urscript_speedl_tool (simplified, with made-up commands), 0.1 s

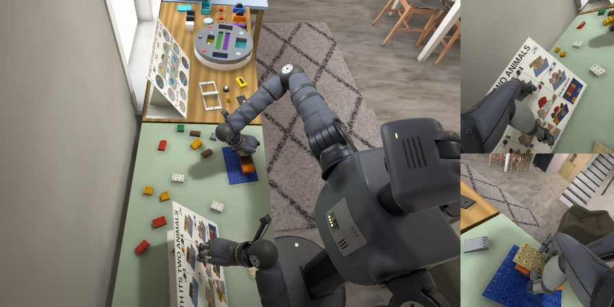R 145 1096 747, -2 99 11, 98 0 18, 27, tips 16 18 107, 16 75 108, 6 45 63, -10 42 56, -22 42 51. L 47 957 260, 0 100 0, 94 0 -34, 96, tips 15 12 123, 21 -106 124, 4 -106 125, -13 -107 122, -28 -104 102. Base. Camera 1159, 6 83 55, 100 -8 0

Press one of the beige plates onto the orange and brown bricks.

right: speedl(in_tool([0.008, 0.000, 0.004, 0.00, 0.00, 0.00]), a=5)
right: rq_move(225)
right: set_thumb([0.000, 0.000, 0.000])
right: set_index([0.000, 0.000, 0.000])
right: set_middle([0.000, 0.000, 0.000])
right: set_ring([0.000, 0.000, 0.000])
right: set_little([0.000, 0.000, 0.000])
left: speedl(in_tool([0.000, 0.000, 0.000, 0.00, 0.00, 0.00]), a=5)
left: rq_move(0)
left: set_thumb([0.000, 0.000, 0.000])
left: set_index([0.000, 0.000, 0.000])
left: set_middle([0.000, 0.000, 0.000])
left: set_ring([0.000, 0.000, 0.000])
left: set_little([0.000, 0.000, 0.000])
set_base([0.000, 0.000, 0.00])
